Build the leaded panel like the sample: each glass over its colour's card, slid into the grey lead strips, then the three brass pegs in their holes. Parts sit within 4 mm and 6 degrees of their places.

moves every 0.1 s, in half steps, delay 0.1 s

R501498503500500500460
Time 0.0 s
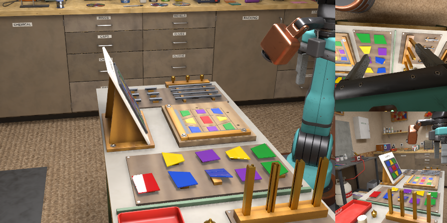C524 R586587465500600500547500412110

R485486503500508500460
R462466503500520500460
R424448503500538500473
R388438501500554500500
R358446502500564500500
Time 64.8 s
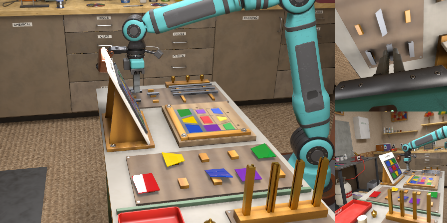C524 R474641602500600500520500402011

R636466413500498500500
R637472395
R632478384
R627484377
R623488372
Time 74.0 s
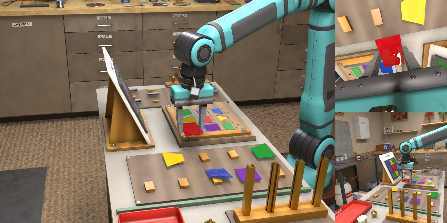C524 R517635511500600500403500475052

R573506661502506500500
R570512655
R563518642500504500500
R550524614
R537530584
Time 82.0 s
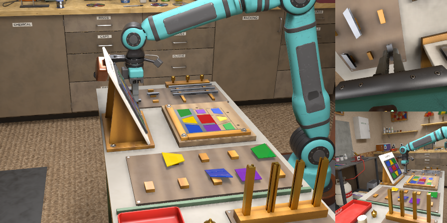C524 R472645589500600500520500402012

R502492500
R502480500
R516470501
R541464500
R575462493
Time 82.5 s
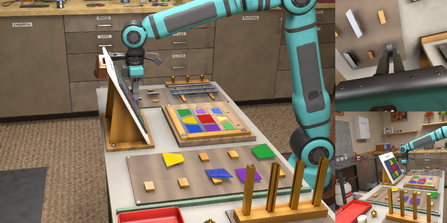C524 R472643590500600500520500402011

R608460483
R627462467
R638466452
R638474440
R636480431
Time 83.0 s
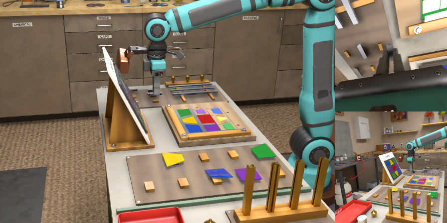C524 R491637586499600500520501402011

R633488425
R631494418
R627502417
R619510418
R598520430
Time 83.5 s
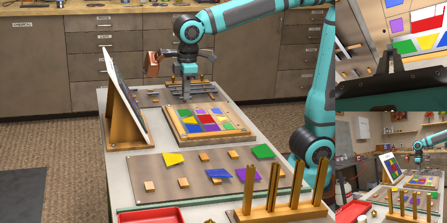C524 R518635570499600501520501402011

R572528445
R546528466
R524520482
hold
hold
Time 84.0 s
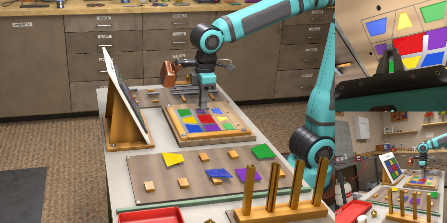C524 R530640561500600501520501402011

hold
hold
R502498500
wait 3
R502512502
R500522502500498500500
R496528501
R492522498
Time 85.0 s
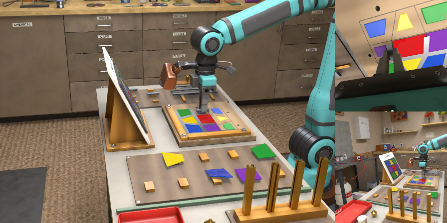C524 R530642561500600500520500402011

hold
R498506500500500500510
R500500500500500500504
hold
hold
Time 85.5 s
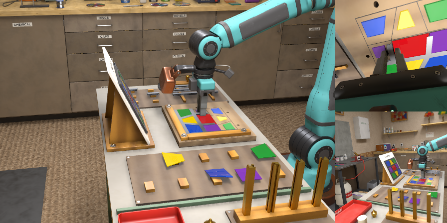C524 R529644561500600500521500402015

hold
R501500494
R503500488
R503500484
R503500484
R503500488
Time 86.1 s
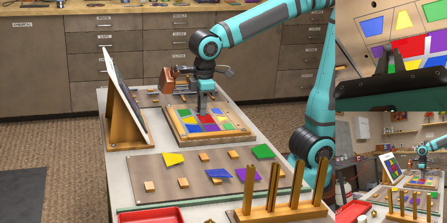C524 R529644560500600500521500402015

hold
hold
hold
R502498500498500502504
R502496502
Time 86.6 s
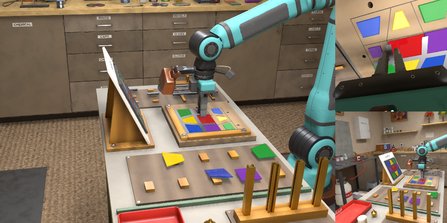C524 R529644558500600501521501402016

R502484502
R502472498500502500540
R507460477500516500540
R515456446500532500522
R527460403500554500500
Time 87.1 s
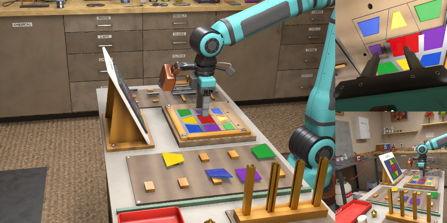C524 R530641557500600500517500402060

R538466368500568500500
R544474345500580500500
R548482335500584500500
R548488330500586500500
R549492329498584499500
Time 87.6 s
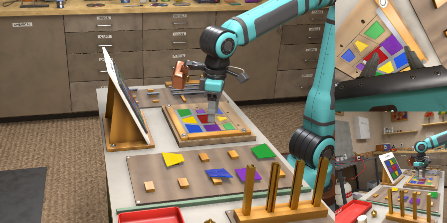C524 R536635531499600501470501405062

R548498329497584499500
R549500330497584499500
R548506331499586498500
R548510331499584498500
R545516337499582499500
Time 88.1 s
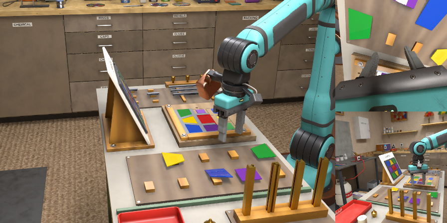C524 R545635498500600501423500436062

R543520350498576499500
R534528381498564499500
R526530413498548499500
R515522450498530499500
hold
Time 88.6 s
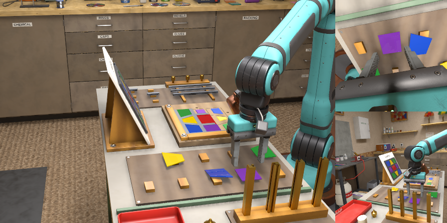C524 R552640473500600501403500476062

R503502495
hold
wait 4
R499498504
hold
hold
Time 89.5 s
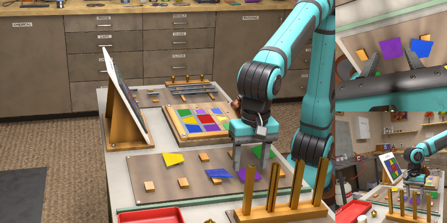C524 R553641471500600500402500480062

R499512504
R497524504
R498530502
R500524502
R502514502
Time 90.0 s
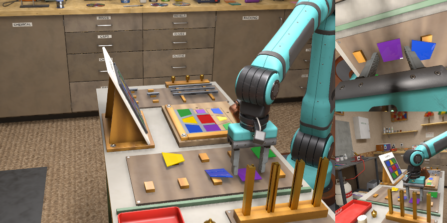C524 R552645471500600500402500480062

R502506502500500500485
hold
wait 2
R500496502
R500486502
R501474506
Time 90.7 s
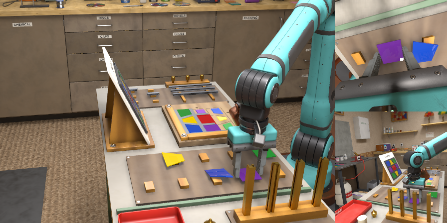C524 R552646471500600500402501480052

R496460528
R491452555
R481452594
R474458627
R469468653
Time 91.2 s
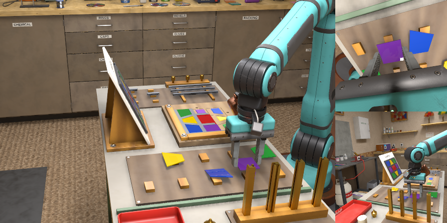C524 R552641475501600500402501480052

R468474663
R467480667
R467484667
R467488669
R467492669
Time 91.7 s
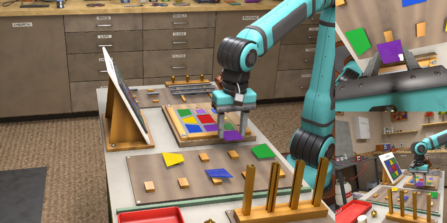C524 R546635504501600500402501480052

R465496668502500502500
R467500667
R467504667
R467506667
R468512659
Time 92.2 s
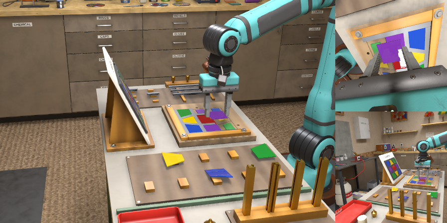C524 R538635539500600499402500480052

R471518647
R477526618
R484530586
R491524551
hold
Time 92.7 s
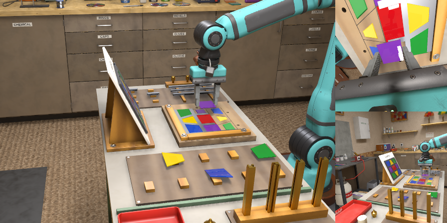C524 R533639566500600499402500480052

hold
R500500502
hold
hold
hold
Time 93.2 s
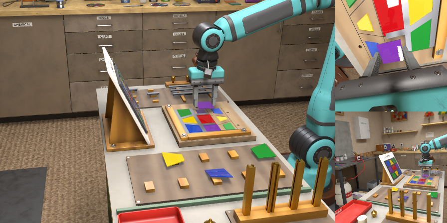C524 R532641569500600500402500480052

hold
R502498498
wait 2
R502512500
R502524500
R502528500
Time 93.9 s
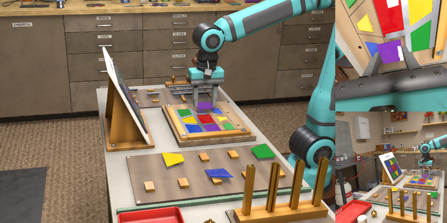C524 R532641569500600500402500480052

R502522500
R502512500
R502506500500500500510
R502502500500500500504
R500498500
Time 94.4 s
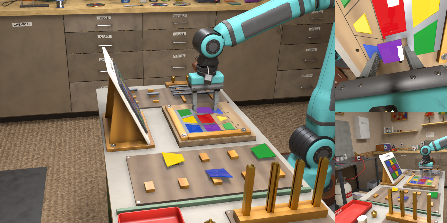C524 R532645569500600500402500480062

R498492500
R504486501
R527484506
R551490510
R551500510
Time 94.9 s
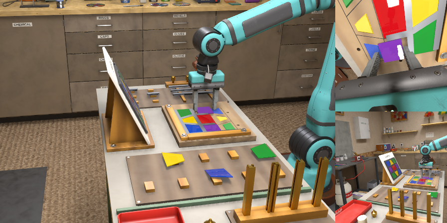C524 R533644569500600500402500480056

R534510505
R503510495
R485506485
R476502479
R475502481
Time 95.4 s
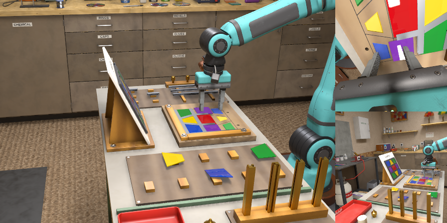C524 R537645569500600500402500480056

R482502486
hold
R497502495
hold
hold
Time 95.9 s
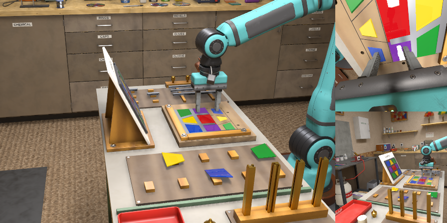C524 R534644567500600500402500480056

hold
R500490498
R500476500498496500466
R500464508498484500500
R501456523500468500500
R500458545500448500500
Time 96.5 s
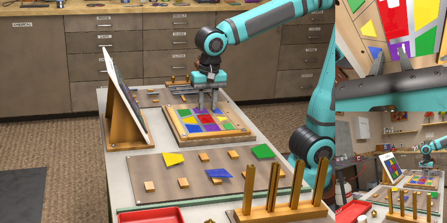C524 R534643566500600500402500479033

R499462566500432500500
R499472582500420500500
R499478590500416500500
R499486591502416501500
R498490592502416501500
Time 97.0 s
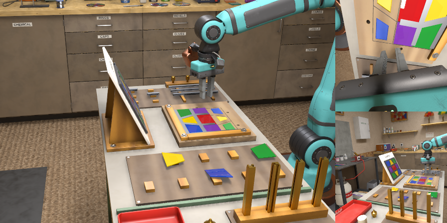C524 R534636578500600500421500439022

R498494593501416501500
R499498594500414500500
R499502594500414500500
R499508592500416500500
R498514585501420502500
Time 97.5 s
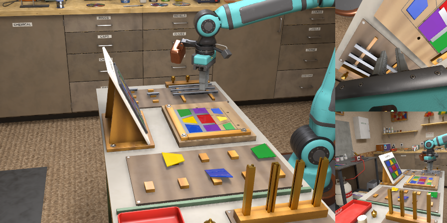C524 R533635596500600500466500406022

R499522578500426502500
R501526558502438502500
R501526540502452500500
R501518522502470500500
R501510510500484500500
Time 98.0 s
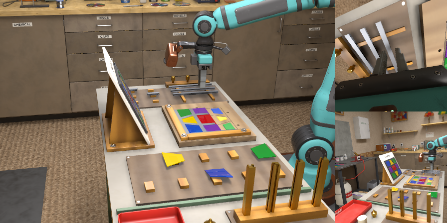C524 R533639610500600500513500401022

hold
hold
hold
hold
R483512494
R465524491
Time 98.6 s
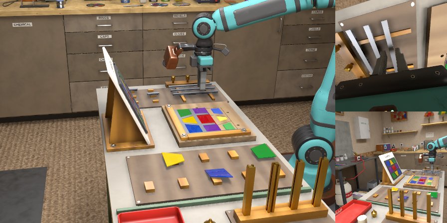C524 R532641611500600500520500402022

R463528490
R476524495
hold
R502504500500500502487
R502500500
